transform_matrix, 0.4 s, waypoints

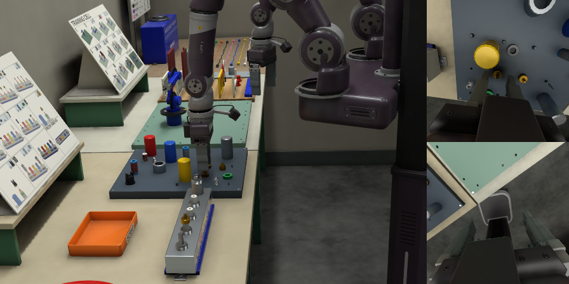R 351 -81 155, 0 0 -100, 0 -100 0, 94. L 356 279 38, 0 0 -100, 41 -91 0, 36. Base. Camera -443 1526 648, 49 -80 -35, -86 -50 -6
right matrix: 1.000 0.000 -0.002 0.351 0.000 -1.000 -0.001 -0.081 -0.002 0.001 -1.000 0.155; gripper: 0.094
left matrix: 0.912 0.410 -0.001 0.356 0.410 -0.912 0.000 0.279 -0.001 0.000 -1.000 0.038; gripper: 0.036
base: 0.000 0.000 0.000

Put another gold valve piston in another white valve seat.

right matrix: 1.000 0.000 -0.003 0.352 0.000 -1.000 -0.002 -0.081 -0.003 0.002 -1.000 0.155
left matrix: 0.912 0.410 -0.001 0.355 0.410 -0.912 -0.002 0.279 -0.002 0.002 -1.000 0.014
